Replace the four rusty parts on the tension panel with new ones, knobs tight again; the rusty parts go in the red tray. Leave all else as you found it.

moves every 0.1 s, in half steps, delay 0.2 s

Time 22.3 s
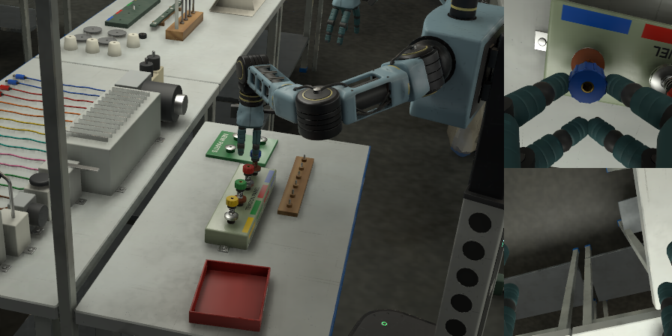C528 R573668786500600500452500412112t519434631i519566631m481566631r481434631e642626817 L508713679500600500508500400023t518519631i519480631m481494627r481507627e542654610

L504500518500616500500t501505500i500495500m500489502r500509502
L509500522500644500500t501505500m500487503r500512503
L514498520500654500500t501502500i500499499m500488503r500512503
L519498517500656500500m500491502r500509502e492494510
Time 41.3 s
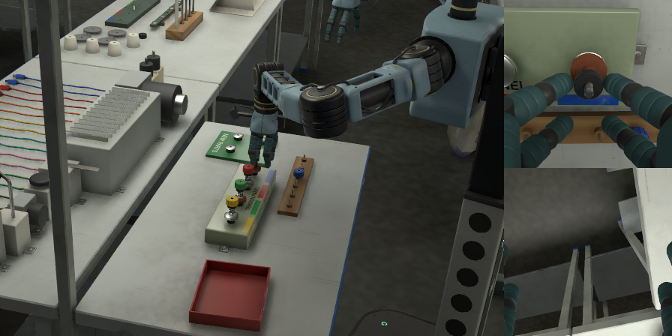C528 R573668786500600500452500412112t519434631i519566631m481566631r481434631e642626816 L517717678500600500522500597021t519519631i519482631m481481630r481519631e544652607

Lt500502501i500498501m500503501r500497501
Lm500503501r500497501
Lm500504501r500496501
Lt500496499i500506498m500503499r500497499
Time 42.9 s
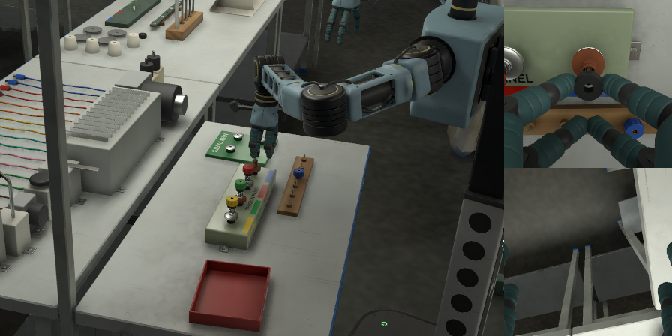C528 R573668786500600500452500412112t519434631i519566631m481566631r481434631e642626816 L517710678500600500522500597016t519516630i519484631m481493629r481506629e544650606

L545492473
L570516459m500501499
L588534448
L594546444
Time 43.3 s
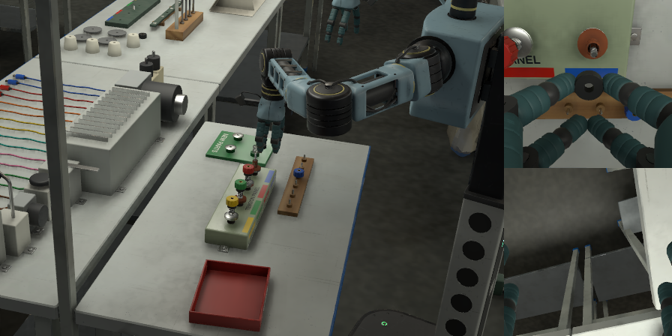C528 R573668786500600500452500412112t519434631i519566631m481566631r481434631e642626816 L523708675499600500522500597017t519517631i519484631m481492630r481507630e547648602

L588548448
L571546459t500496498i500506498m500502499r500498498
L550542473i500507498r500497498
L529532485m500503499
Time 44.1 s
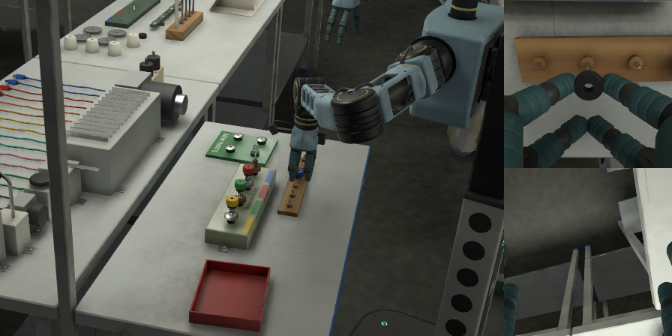C528 R573668786500600500452500412112t519434631i519566631m481566631r481434631e642626816 L541720664500600500522500597016t519517631i519484631m481493629r481506629e558646592

hold
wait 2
L501518498
L501536498
L503554499
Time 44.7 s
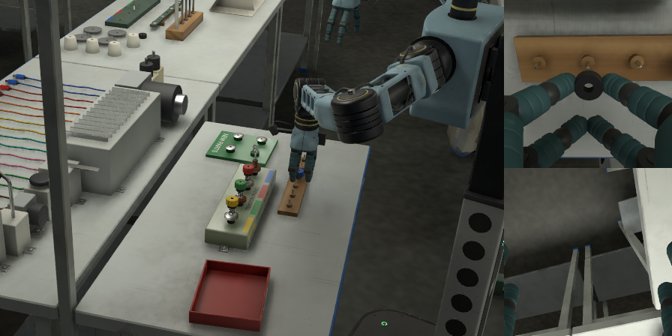C528 R573668786500600500452500412112t519434631i519566631m481566631r481434631e642626816 L541721664500600500522500597016t519517631i519484631m481493629r481506629e558646592

L502558501
L503550499t500495499i500508497m500503499r500496499
L503534499i500509496m500504498r500495498
L502518501t500494498i500510496m500505498
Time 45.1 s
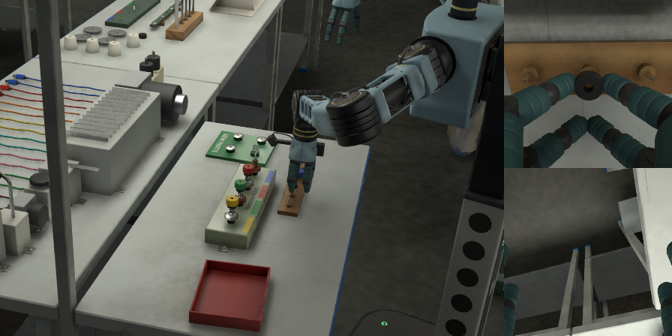C528 R573668786500600500452500412112t519434631i519566631m481566631r481434631e642626816 L541729664500600500522500597016t519517631i519484631m481493629r481506629e557648593

Lt500495498i500508497m500503498r500497498
L503502499t500497499i500504499m500501500r500500499
L503500499m500499500r500501500
Li500504499
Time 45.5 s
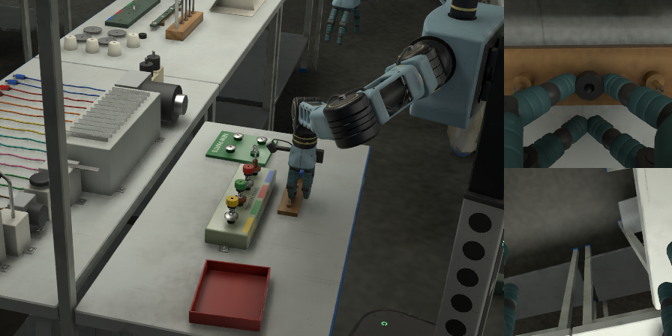C528 R573668786500600500452500412112t519434631i519566631m481566631r481434631e642626816 L541732664500600500522500597016t519517631i519485631m481493629r481506629e556650594

Lr500499500
Lt500499500i500502499m500501500r500499500
Lt500501500i500501500m500501500r500499500
Lt500502500i500498500m500498500r500502500
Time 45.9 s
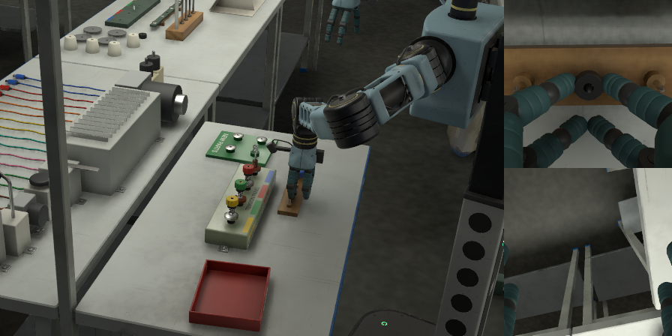C528 R573668786500600500452500412112t519434631i519566631m481566631r481434631e642626816 L541732664500600500522500597017t519517631i519484631m481492629r481507629e556650594

Lt500504500i500496500m500496500r500505500
L502488501t500506500i500493500m500489501r500511501
L502470501t500504500i500495500m500489501r500512501
L491446507t500498500i500501500m500493501r500507501
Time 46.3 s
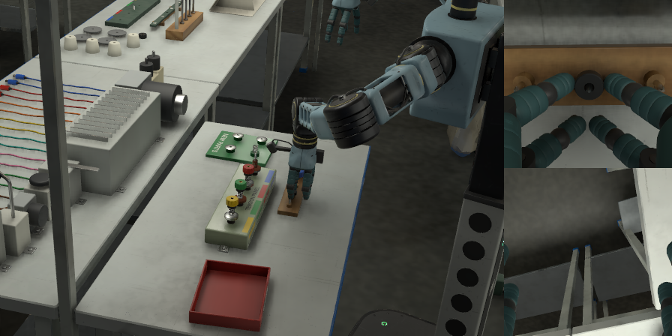C528 R573668786500600500452500412112t519434631i519566631m481566631r481434631e642626816 L541732664500600500522500597022t519520631i519482631m481490629r481510630e556650594

L473428518i500502500
L446416532
L420410548i500501500e455498539
L406414556r500501500e442500556
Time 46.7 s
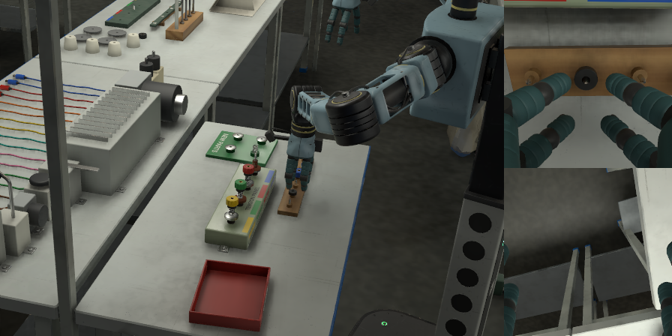C528 R573668786500600500452500412112t519434631i519566631m481566631r481434631e642626816 L537722666500600500522500597023t519520631i519480631m481482631r481518631e555648594

L407426559e441496560
L424450548e451500557
L445476536e466508543
L465510522e479514531
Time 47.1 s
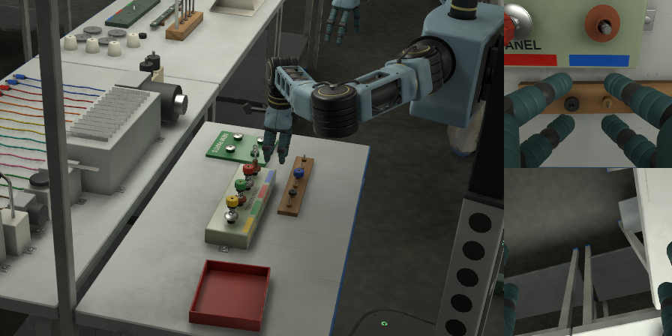C528 R573668786500600500452500412112t519434631i519566631m481566631r481434631e642626816 L521709675500600500522500597022t519519631i519481631m481482631r481519631e546648603

L482540510e486514521
L494560504
L500562500
L503550499
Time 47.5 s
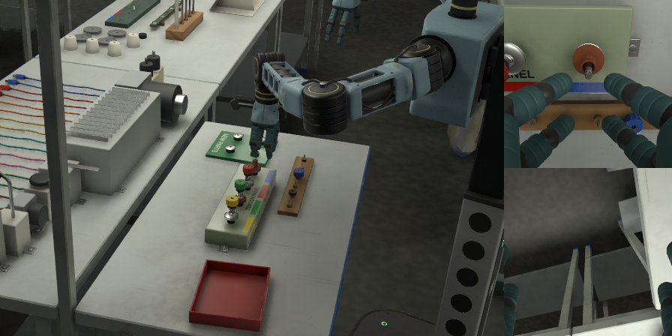C528 R573668786500600500452500412112t519434631i519566631m481566631r481434631e642626817 L517714678500600500522500597022t519519631i519481631m481482631r481519631e543650607

hold
L503512499
hold
hold
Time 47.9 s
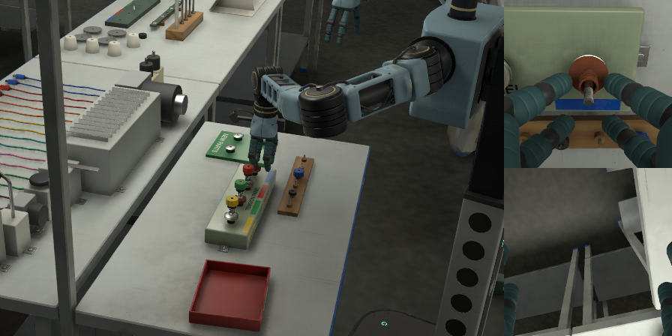C528 R573668786500600500452500412112t519434631i519566631m481566631r481434631e642626816 L517720678500600500522500597022t519519631i519481631m481482631r481519631e543652608

hold
Lt500495500i500505500m500504500r500496500
hold
Lt500495500i500505500
Lt500495500i500505500m500504500r500496500
Lt500495500i500505500m500504500r500496500
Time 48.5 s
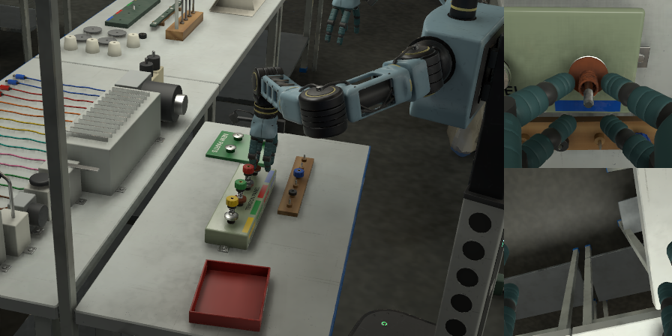C528 R573668786500600500452500412112t519434631i519566631m481566631r481434631e642626816 L517720678500600500522500597015t519515631i519484631m481484631r481516631e543652607

Lt500500499i500500499
Lt500501499i500500499m500504500r500496500
L502500501m500504500r500496500
Lr500496500
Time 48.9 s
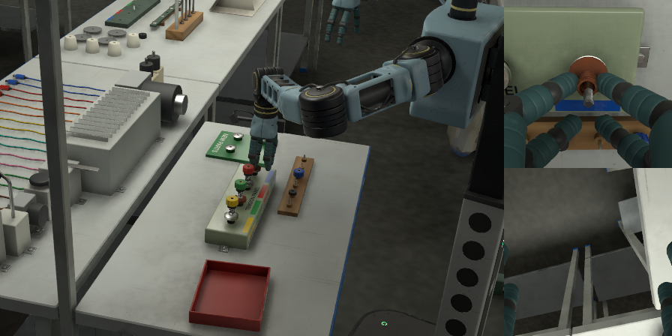C528 R573668786500600500452500412112t519434631i519566631m481566631r481434631e642626816 L517720678500600500522500597012t519513631i519485631m481488631r481513631e543652607

Lt500501500m500504500r500496500
Lm500504500r500496500
Lr500496500
Lt500499500i500501500m500501500r500499500
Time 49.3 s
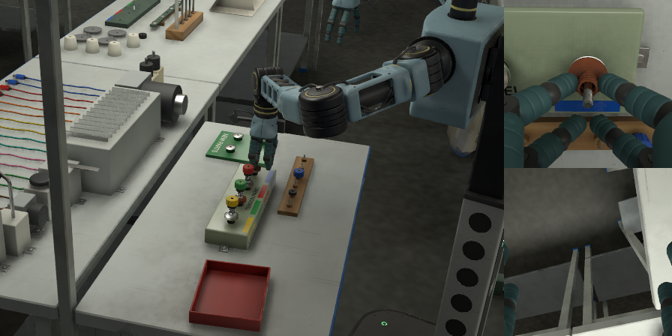C528 R573668786500600500452500412112t519434631i519566631m481566631r481434631e642626816 L517720678500600500522500597014t519515631i519485631m481492631r481508631e543652608

Lt500496499i500507498m500505497r500494497
Lt500496500i500504500m500503500r500497500
Lt499500500i500501500m500501500r500499500
Lt500497499i500505499m500506498r500494498
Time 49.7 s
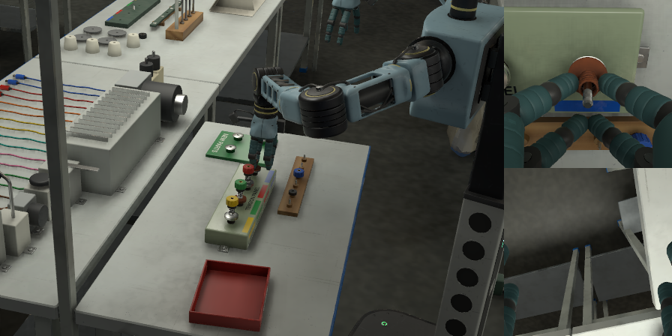C528 R573668786500600500452500412112t519434631i519566631m481566631r481434631e642626816 L517720678500600500522500597011t519514631i519487631m481494631r481507631e543652608

Lt500495497i500509496m500510495r500490495
hold
Lt500494498i500509496m500510495r500490495
hold
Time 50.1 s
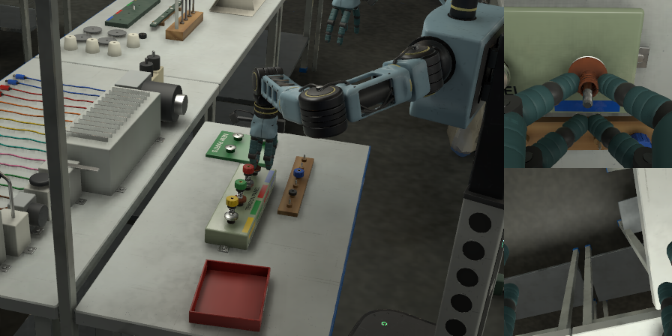C528 R573668786500600500452500412112t519434631i519566631m481566631r481434631e642626816 L517720678500600500522500597010t518513630i519487631m481494631r481506631e543652608

hold
L503484499
L503470499
L503456499
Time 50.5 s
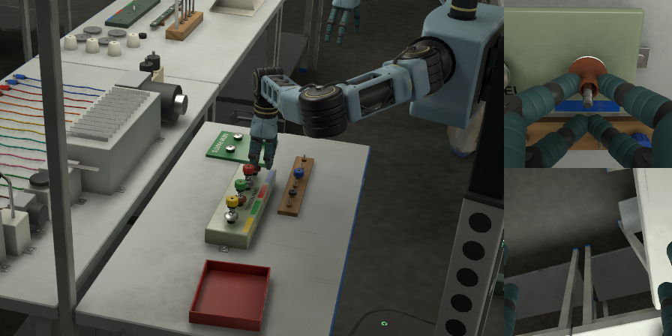C528 R573668786500600500452500412112t519434631i519566631m481566631r481434631e642626816 L517720678500600500522500597010t518513630i519487630m481494631r481506631e543652608

L503450499
L503446499
L501442498
L501440490
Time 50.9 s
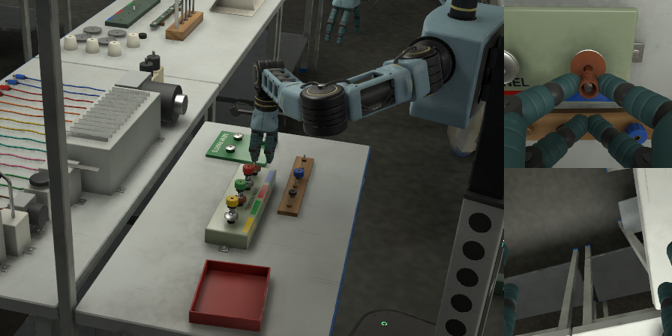C528 R573668786500600500452500412112t519434631i519566631m481566631r481434631e642626816 L517713678500600500522500597010t518513630i519487630m481494631r481506631e544650607

L499438478
L496446450
L489458422
L484478387
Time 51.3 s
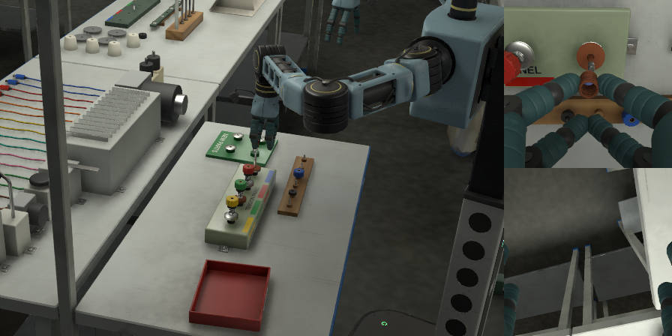C528 R573668786500600500452500412112t519434631i519566631m481566631r481434631e642626816 L516704676500600500522500597010t518513630i519487630m481494631r481506631e545647604

L482496364
L479510349
L478516344
L478520344
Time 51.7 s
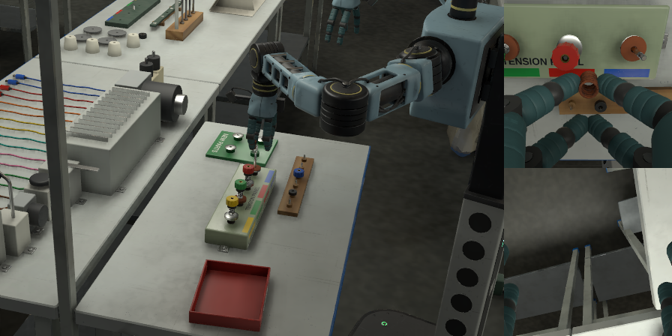C528 R573668786500600500452500412112t519434631i519566631m481566631r481434631e642626816 L513700658500600501522499597010t518513630i519487630m481494631r481506631e558643592

L478522344
L478522344
L478522344
L478522344e542492483
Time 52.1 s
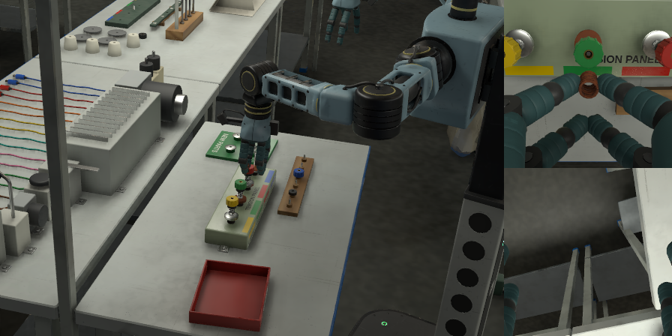C528 R573668786500600500452500412112t519434631i519566631m481566631r481434631e642626816 L509704632500600501522499597010t518513630i519487630m481494631r481506631e571639584

L478522344
L477522346
L480526345
L481532349
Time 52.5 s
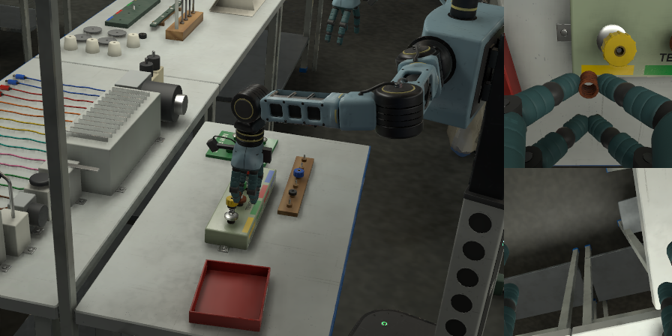C528 R573668786500600500452500412112t519434631i519566631m481566631r481434631e642626817 L505708606500600501522499597010t518513630i519487630m481494631r481506631e577638582

L480540357
L483552380
L486560406
L491562440
